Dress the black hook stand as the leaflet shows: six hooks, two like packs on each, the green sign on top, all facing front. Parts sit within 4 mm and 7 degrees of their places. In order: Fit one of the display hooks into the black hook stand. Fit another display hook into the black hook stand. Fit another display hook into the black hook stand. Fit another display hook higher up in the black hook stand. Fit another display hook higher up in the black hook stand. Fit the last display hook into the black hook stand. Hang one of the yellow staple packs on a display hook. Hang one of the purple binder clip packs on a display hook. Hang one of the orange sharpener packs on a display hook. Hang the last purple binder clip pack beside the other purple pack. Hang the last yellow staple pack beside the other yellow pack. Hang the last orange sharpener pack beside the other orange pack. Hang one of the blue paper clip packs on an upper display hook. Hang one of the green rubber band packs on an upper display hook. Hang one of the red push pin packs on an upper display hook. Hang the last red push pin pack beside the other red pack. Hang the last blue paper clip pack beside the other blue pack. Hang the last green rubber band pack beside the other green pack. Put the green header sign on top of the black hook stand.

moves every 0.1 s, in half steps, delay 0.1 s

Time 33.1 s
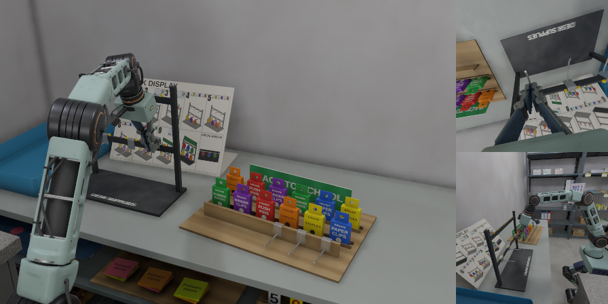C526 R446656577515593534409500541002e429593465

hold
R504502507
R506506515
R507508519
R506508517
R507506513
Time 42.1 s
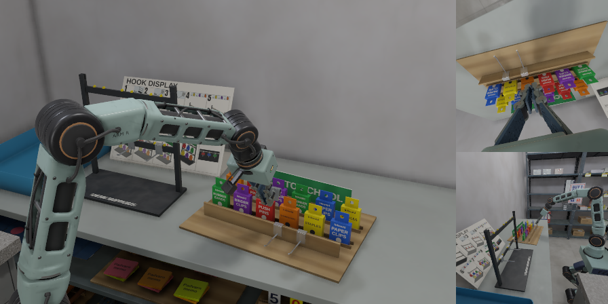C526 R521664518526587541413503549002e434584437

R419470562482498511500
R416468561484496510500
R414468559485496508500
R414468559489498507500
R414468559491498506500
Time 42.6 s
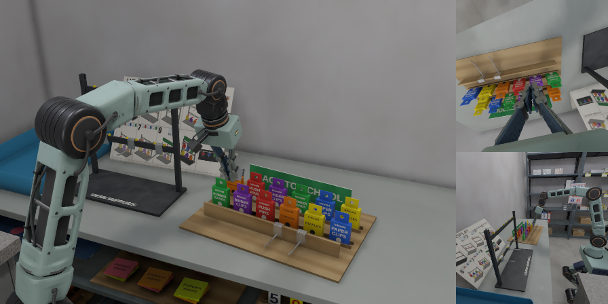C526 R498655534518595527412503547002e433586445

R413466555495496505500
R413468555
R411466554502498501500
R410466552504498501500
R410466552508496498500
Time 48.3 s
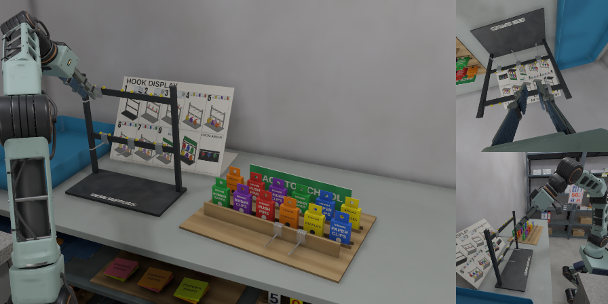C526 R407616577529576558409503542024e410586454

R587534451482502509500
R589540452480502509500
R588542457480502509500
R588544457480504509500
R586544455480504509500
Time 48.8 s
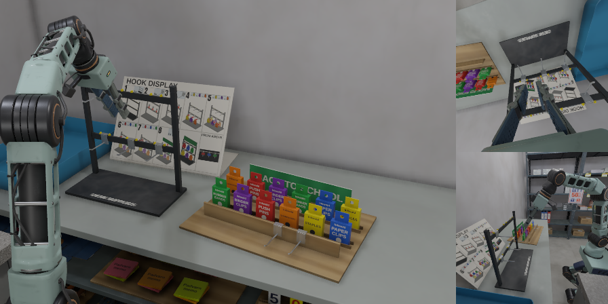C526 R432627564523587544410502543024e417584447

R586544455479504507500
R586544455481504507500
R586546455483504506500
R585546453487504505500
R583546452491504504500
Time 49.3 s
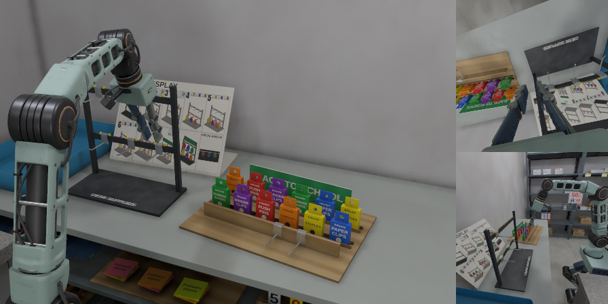C526 R455639552518594529411503546024e422584446

R583544452492502502500
R585544451494504501500
R582546450
R582546450500504500500
R582544448501504498500
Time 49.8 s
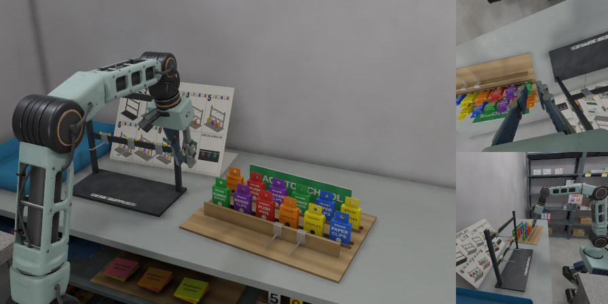C526 R477652538516596525412502548024e425584442

R582546448503504497500
R579546447507502496500
R579544445509502496500
R578544443509504496500
R578546443509504496500
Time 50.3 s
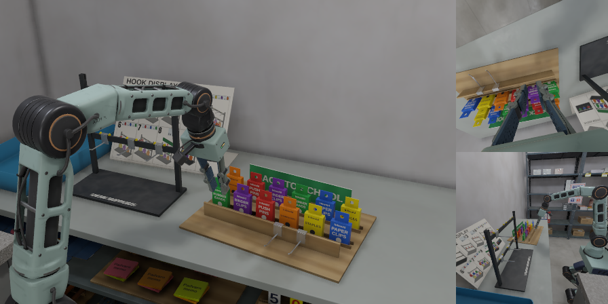C526 R499664523519593530414502550024e427583437

R578548443511502493500
R577548445511502493500
R575548448511502495500
R571548453511500495500
R557544463509500494500
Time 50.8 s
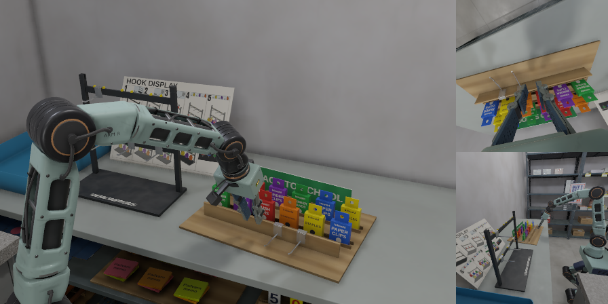C526 R520678509524589540414500551024e433584436

R540538479507500494500e530508496
R523528494
R515518500
R503510505
hold
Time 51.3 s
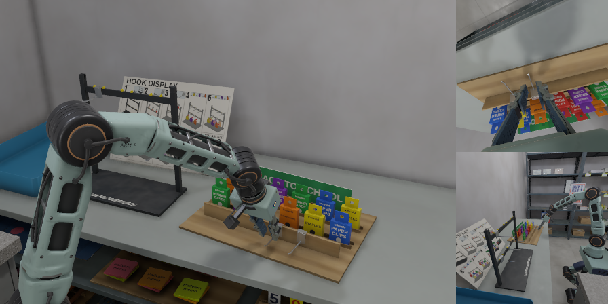C526 R526685506526587543414500551024e439586437

R500502500
hold
hold
R503506503
R506512507502502500500
R507518511
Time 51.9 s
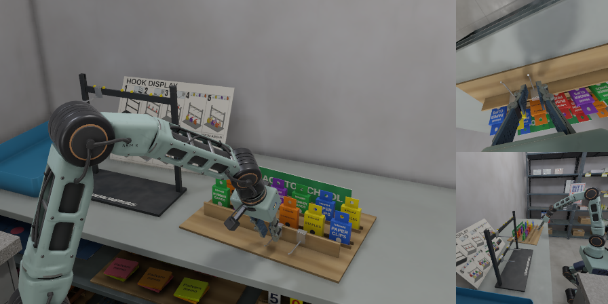C526 R527686507526587543414500552024e440586437

R507520511
R507520511
R506518509
R504512507
R503508505
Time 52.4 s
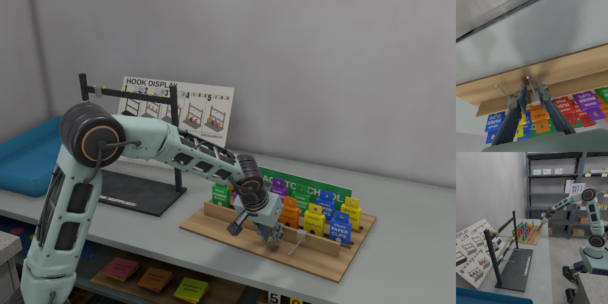C526 R528691510526586543415500552024e443588439

hold
hold
R500500498500500500476
hold
R500500500
hold
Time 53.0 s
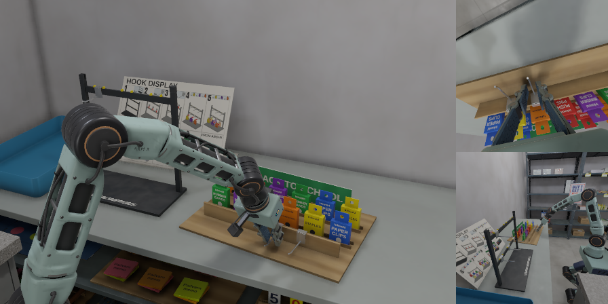C526 R528692510526586543415500552011e444588440

hold
hold
hold
hold
R500490500
R500478500
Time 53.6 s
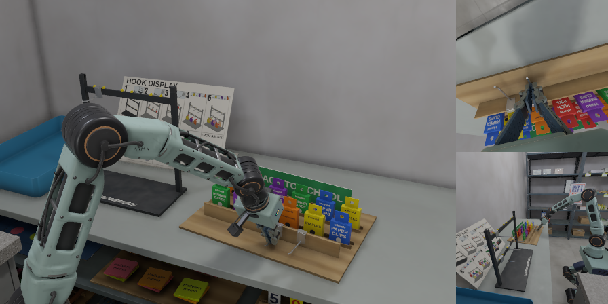C526 R528691510526586543415500552002e444588440

R498466500
R496460501
R488452509
R476446519
R458440531497498503500
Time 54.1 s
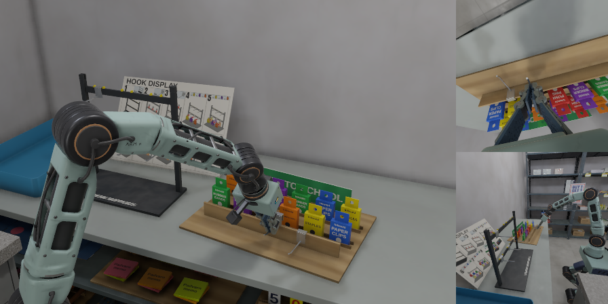C526 R527681511526586543415500552002e438585438

R443436544493498504500
R432440550489498505500
R429442551489496505500
R429444551489496507500
R427446554489496507500
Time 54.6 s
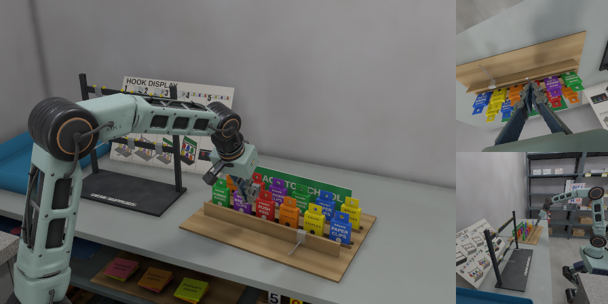C526 R510664523523590536413501550002e430584439

R426446556489496507500
R425446554491496506500
R425446552495494503500
R423448555499494502500
R423448555502496501500
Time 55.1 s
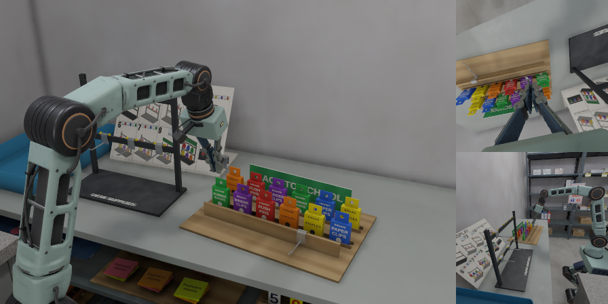C526 R490649538517594530412501547002e428585444

R427448552504496499500
R425444552508494498500
R425446554512496497500
R425448552514496497500
R425446552513496495500
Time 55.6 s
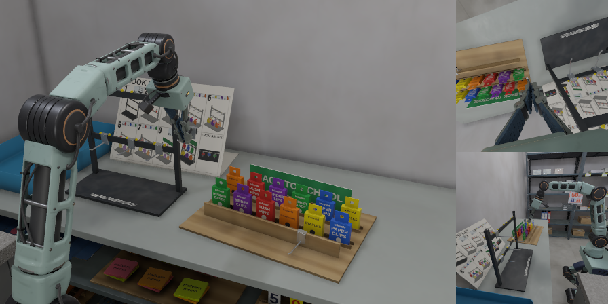C526 R469634553518591536410500544002e424585446

R425446554513496495500
R426448556511496495500
R431452555508498498500
R439458553
R457472548504500499500
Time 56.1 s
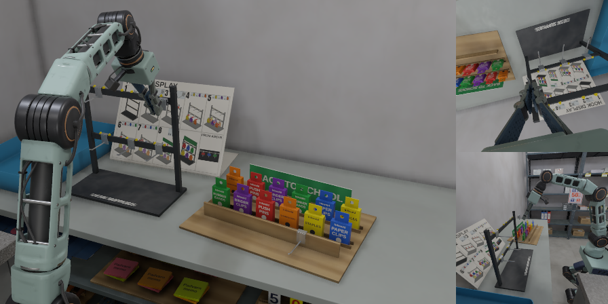C526 R449620568520587545409500541002e422587455

R477486539
R492494527
R500500516
R502500508
hold
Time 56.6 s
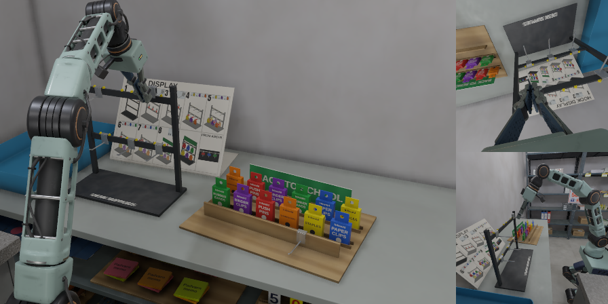C526 R445618576521586546409500542002e422591462

R502500500
hold
hold
hold
R503506505
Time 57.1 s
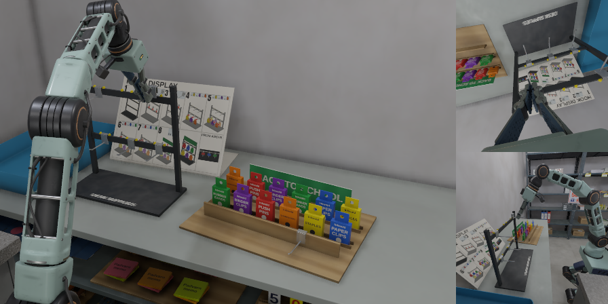C526 R445617576521586546409500542002e422591462

R507510513501500498500
R508512516501502498500
R505508513
R504510509
R503516503
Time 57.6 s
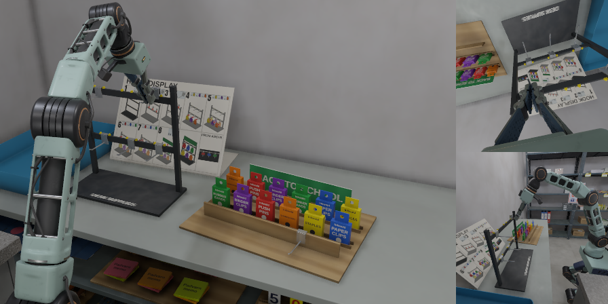C526 R446620579522586546409500542002e422592464

R502522501
R500524502
R500522502
R500514502
R502508500
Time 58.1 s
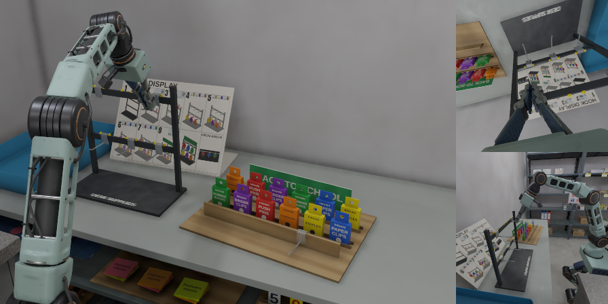C526 R446625579522586546409501542002e422590462

hold
hold
hold
R500502502500500500518
hold
hold
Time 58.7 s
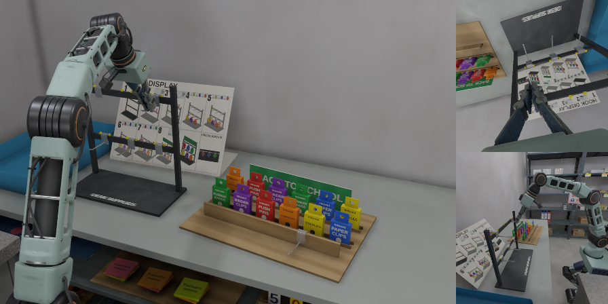C526 R446626579522586547409501542013e422590462

hold
hold
hold
R499494496
R496484491
R496470483
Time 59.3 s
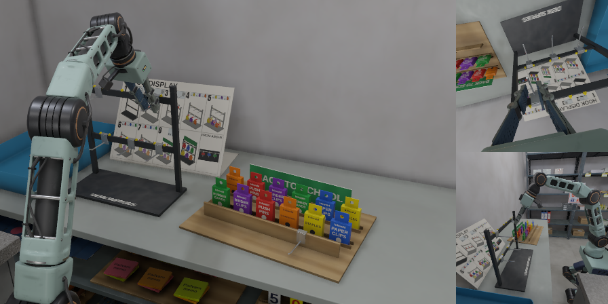C526 R446624578522586547409500542024e422590461

R495456472
R507456461498500500500
R525466454
R549488450498500500500
R566514444497502503500
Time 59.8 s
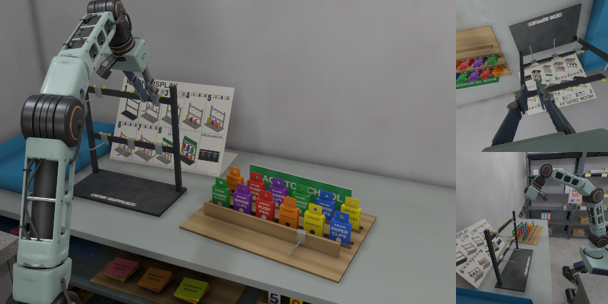C526 R451615567522586546409501542024e422587454

R578532441497502503500
R580542440496502501500
R578548441496502501500
R578554443494504501500
R578554443
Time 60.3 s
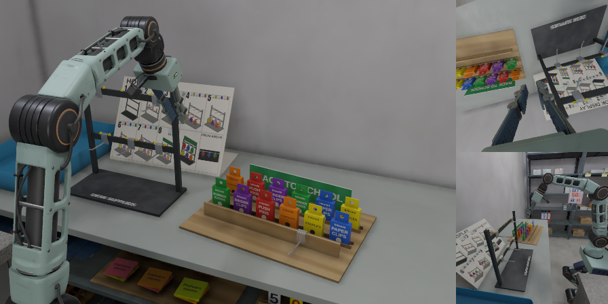C526 R472627551521588543410500544024e423583442

R576554443498504500500
R574556442498504500500
R574558442498504500500
R572556442
R574556442500504498500
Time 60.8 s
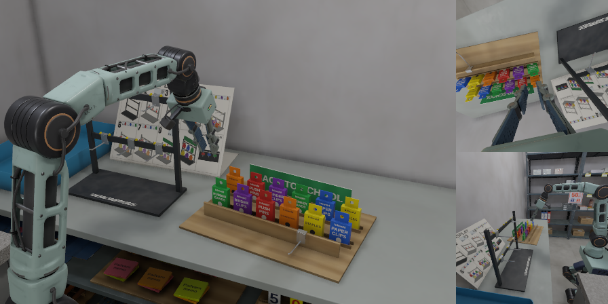C526 R493642536521589541411500546024e424582436

R572556442501504498500
R571558440503504497500
R573558438503504497500
R569556441503504497500
R569558439505504495500
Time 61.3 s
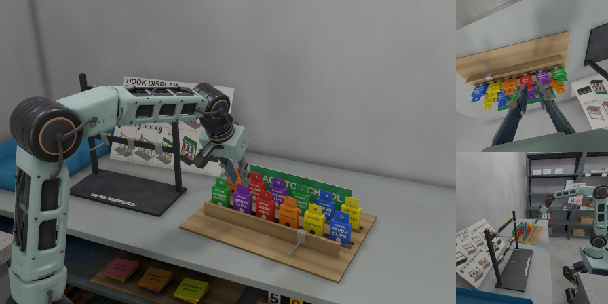C526 R512658520524587543413500549024e427583434

R569560437507504494500
R567558438507502496500
R569560439509502496500
R566558442509502494500
R562560445507502494500
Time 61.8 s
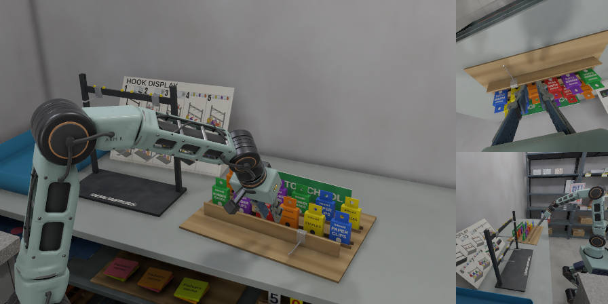C526 R530674503529582549414500551024e435584434

R554554459505502497500
R542546477505502497500
R525532492
R512520499
R505510503
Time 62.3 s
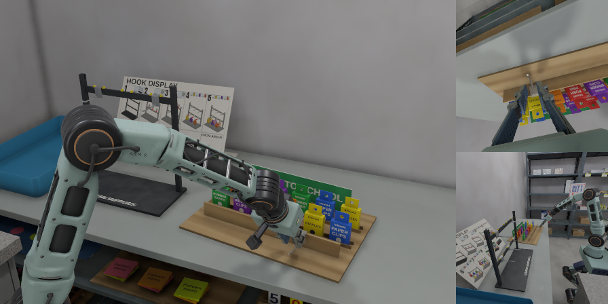C526 R540685497531580552414500551024e444587435

R503504503
hold
hold
hold
R502504501
R503512505
